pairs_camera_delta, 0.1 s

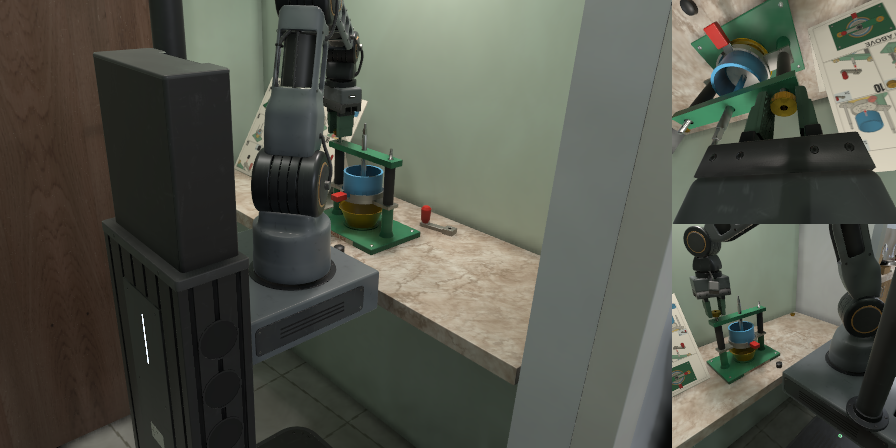R 10 -222 1416, -2 91 41, -50 -36 79, 29. Base. Camera 591, 2 -92 -40

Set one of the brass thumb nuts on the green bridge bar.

position x=+0 y=+5 z=+2 grip=-29
